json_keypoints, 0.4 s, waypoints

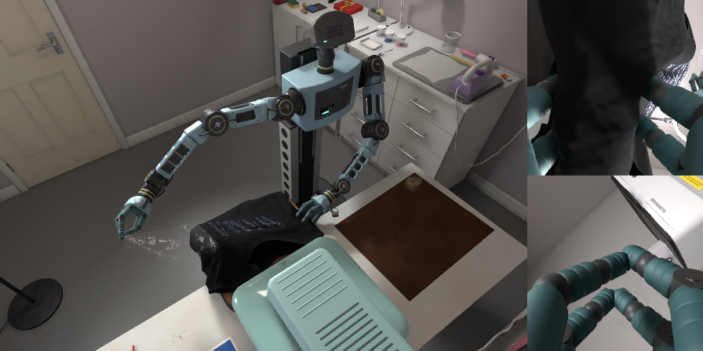R 195 -960 1065, 61 -79 -7, 47 44 -76, 0, tips 16 4 128, 19 12 134, -19 4 132, -19 -5 132. L 354 -336 808, 8 -98 -18, 1 -18 98, 38, tips 18 19 131, 19 -35 131, -19 -35 131, -19 20 131. Camera 995 -825 1991, -59 31 -74, 53 85 -7
{"right": {"points": [121.5, -865.9, 1073.7, 190.6, -964.6, 1072.8, 200.0, -955.8, 1057.5], "thumb": [16.1, 3.8, 127.6], "index": [18.6, 12.4, 134.4], "middle": [-18.6, 3.9, 132.4], "ring": [-18.6, -5.5, 132.2]}, "left": {"points": [343.9, -218.4, 830.1, 354.1, -341.3, 836.8, 353.3, -330.7, 779.7], "thumb": [18.1, 19.3, 130.5], "index": [18.6, -35.0, 131.0], "middle": [-18.6, -35.0, 131.1], "ring": [-18.6, 19.7, 131.0]}}

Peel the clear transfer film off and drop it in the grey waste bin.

{"right": {"points": [153.0, -869.0, 1071.5, 221.9, -967.7, 1070.8, 231.3, -959.0, 1055.5], "thumb": [18.4, 19.3, 116.8], "index": [18.6, -29.5, 105.6], "middle": [-18.6, -32.5, 104.6], "ring": [-18.6, 29.0, 106.0]}, "left": {"points": [344.3, -218.2, 828.9, 354.7, -339.8, 827.1, 353.9, -331.2, 783.7], "thumb": [18.6, -5.3, 119.6], "index": [18.6, 2.5, 118.0], "middle": [-18.6, 2.3, 118.2], "ring": [-18.6, -15.6, 111.9]}}
